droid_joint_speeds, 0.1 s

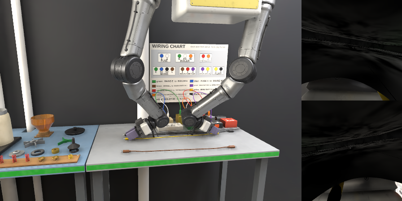R joints -10 -9 -43 49 -54 -102 -30, 134 -112 24, 7 -88 -47, 100 8 0, 18. L joints -12 21 -49 71 -31 -100 -29, 130 337 24, 0 88 -47, -100 0 0, 17. Torso joints 665. Base. Camera -770 379 368, 97 -16 -19, -16 -99 0

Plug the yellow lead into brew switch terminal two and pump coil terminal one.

[0.01, -0.01, 0.00, -0.03, -0.01, 0.00, 0.01, 1.00, 0.00, -0.01, 0.02, -0.01, 0.01, -0.02, 0.01, 1.00, 0.000, 0.000, 0.000, 0.00]
